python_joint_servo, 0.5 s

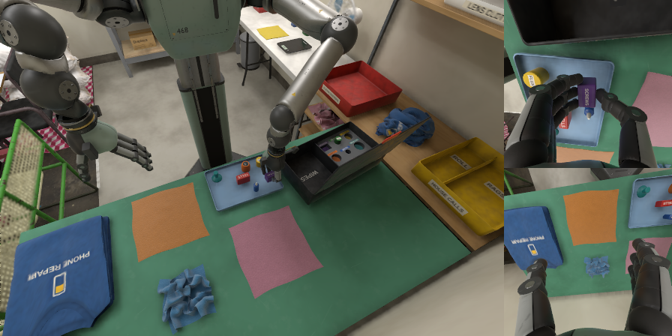R joints 134 47 -136 106 -71 24 52, 515 -325 355, 0 0 -100, 0 100 0, 126, tips 0 -75 145, 23 74 147, 0 74 147, -23 74 147. L joints 84 23 -115 88 -64 -2 -24, 500 130 75, -7 0 -100, 100 1 -7, 24, tips 0 20 144, 23 -16 146, 0 -21 147, -23 -19 146. Torso joints 835. Base. Camera 955 -128 820, -55 21 -81, 35 94 0
right.servo_j([2.346, 0.812, -2.381, 1.858, -1.234, 0.426, 0.906])
right.gripper.move(0.126)
right.move_thumb(0.000, -0.075, 0.145)
right.move_index(0.023, 0.074, 0.147)
right.move_middle(0.000, 0.074, 0.147)
right.move_ring(-0.023, 0.074, 0.147)
left.servo_j([1.462, 0.407, -2.015, 1.544, -1.111, -0.030, -0.417])
left.gripper.move(0.024)
left.move_thumb(0.000, 0.020, 0.144)
left.move_index(0.023, -0.016, 0.146)
left.move_middle(0.000, -0.021, 0.147)
left.move_ring(-0.023, -0.019, 0.146)
torso.move(0.835)
base.move(0.000, 0.000, 0.000)

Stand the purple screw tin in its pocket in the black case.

right.servo_j([2.348, 0.811, -2.379, 1.857, -1.236, 0.429, 0.906])
left.servo_j([1.594, 0.557, -1.995, 1.701, -1.203, 0.053, -0.411])
left.gripper.move(0.009)
left.move_thumb(0.000, 0.012, 0.142)
left.move_index(0.023, -0.015, 0.145)
left.move_middle(0.000, -0.013, 0.144)
left.move_ring(-0.023, -0.013, 0.145)
torso.move(0.833)
